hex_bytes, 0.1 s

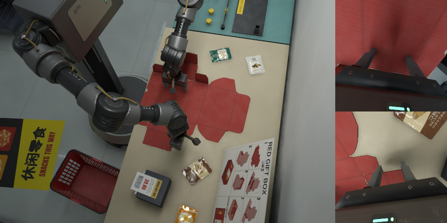R -58 1246 389, 1 100 0, -30 0 -95, 50. L -75 1273 676, 0 100 0, -95 0 30, 84. Base. Camera 1288, -8 91 40, 100 9 0

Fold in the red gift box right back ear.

80380084B8008008008C58008008008008008003B2800800800
